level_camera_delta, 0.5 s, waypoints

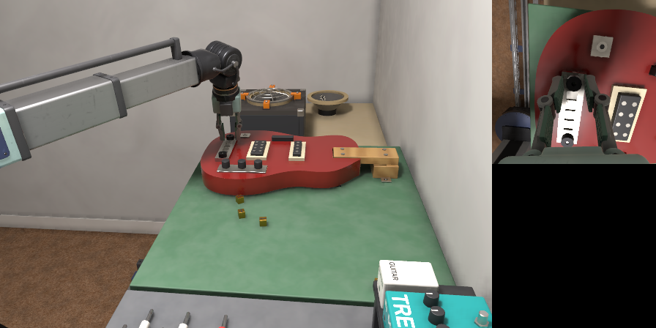R -68 444 1110, 0 96 27, 100 0 -1, 29. Base. Camera 526, -2 44 90, 100 5 0

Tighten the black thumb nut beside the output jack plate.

R500500502487500500501 B500500500
